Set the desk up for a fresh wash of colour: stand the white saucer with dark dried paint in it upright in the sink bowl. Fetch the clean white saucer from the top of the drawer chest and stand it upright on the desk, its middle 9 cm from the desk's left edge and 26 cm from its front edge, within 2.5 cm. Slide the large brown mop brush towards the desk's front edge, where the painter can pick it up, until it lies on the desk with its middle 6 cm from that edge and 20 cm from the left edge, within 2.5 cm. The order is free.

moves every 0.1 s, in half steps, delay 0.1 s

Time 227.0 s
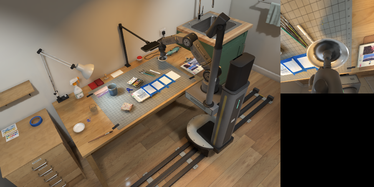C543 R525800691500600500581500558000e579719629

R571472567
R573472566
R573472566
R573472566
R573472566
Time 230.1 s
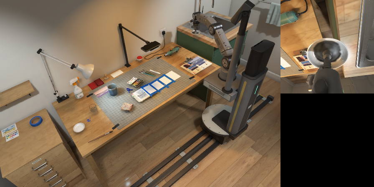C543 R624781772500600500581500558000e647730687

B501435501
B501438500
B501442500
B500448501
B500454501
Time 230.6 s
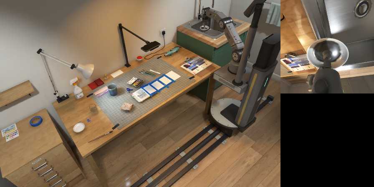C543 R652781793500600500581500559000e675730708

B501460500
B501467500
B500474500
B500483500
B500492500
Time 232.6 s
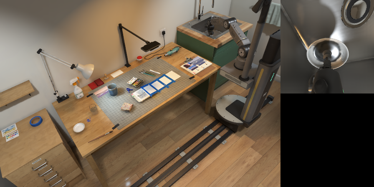C543 R672824808500600500581500559000e694742729

R500544500
R500530500
R500520500
R500510500
hold
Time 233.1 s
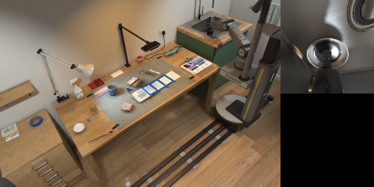C543 R672834808500600500581500559000e693748731

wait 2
R500502500
R500508500
R500510500
R500510500
R500510500
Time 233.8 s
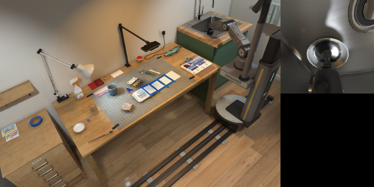C543 R672836808500600500581500559000e693749732

R500512500
R500512500
R500500500
hold
hold
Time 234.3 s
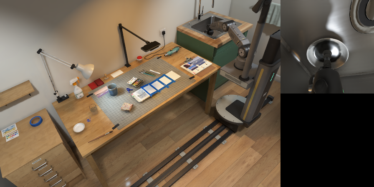C543 R672837808500600500581500559000e693750732

hold
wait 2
R499496499500500500530
R499490499
R500472500
R500450500
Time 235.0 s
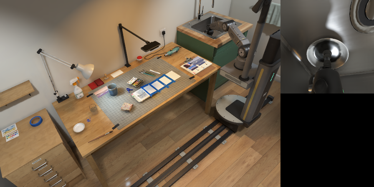C543 R672836808500600500581500559000e693749732

R500424500
R500406500
R500396500
R500394500
R501400499
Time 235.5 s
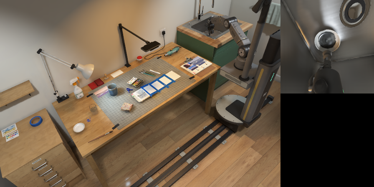C543 R672814808500600500581500559040e694738727

R501408496
R504420490
R507428482
R510438470
R515444461
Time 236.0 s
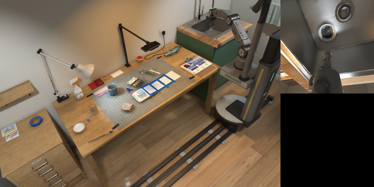C543 R673790805500600500581500559040e696729722

R517454452
R519464448
R515476458
R510486470
R507494485
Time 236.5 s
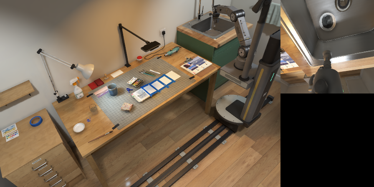C543 R677778793500600500581500559040e700715709

R504496493
hold
hold
hold
hold
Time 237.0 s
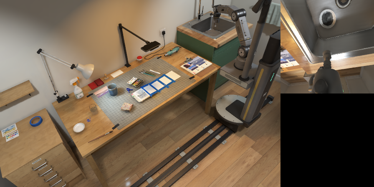C543 R678777791500600500581500559040e700713707

hold
hold
hold
hold
hold
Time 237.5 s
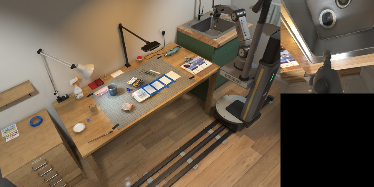C543 R678777791500600500581500559040e700713707

done
